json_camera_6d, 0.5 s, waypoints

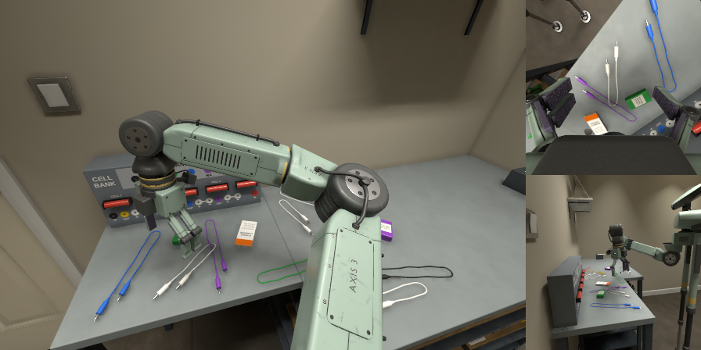R -207 145 493, -4 89 46, -85 -27 44, 120. Base. Camera 518, 0 -85 -53
{"arm": {"position": [-0.207, 0.145, 0.493], "rotation": [-0.519, 0.375, -0.768, -0.854, -0.273, 0.443], "gripper": 0.120}, "base": [0.000, 0.000, 0.000]}

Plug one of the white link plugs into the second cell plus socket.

{"arm": {"position": [-0.200, 0.170, 0.513], "rotation": [-0.511, 0.378, -0.772, -0.858, -0.269, 0.436], "gripper": 0.080}, "base": [0.000, 0.000, 0.000]}
